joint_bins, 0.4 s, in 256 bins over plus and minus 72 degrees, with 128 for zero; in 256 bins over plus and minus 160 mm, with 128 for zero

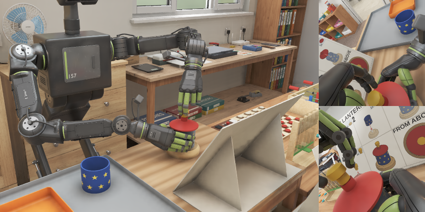R joints 52 13 -66 82 -148 22 -82, 562 160 870, 0 95 -33, 100 0 1, 77, tips 16 1 125, 22 93 126, 5 93 125, -12 92 122, -27 94 107. L joints 105 45 -99 87 106 -56 -10, 561 164 967, 0 0 -100, -65 76 0, 37, tips 15 -21 125, 24 -73 126, 7 -73 125, -10 -40 66, -21 -39 60. Torso joints 333. Base. Camera 1316 -548 1373, -73 58 -36, 61 79 3

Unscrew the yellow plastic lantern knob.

128 128 128 128 128 128 128 165 127 128 128 128 128 128 129 128 128 128 128 128 129 129 127 110 113 155 92 149 87 50 98 128 128 128 128 128 128 128 128 128 128 128 128 128 128 128 128 128 128 128
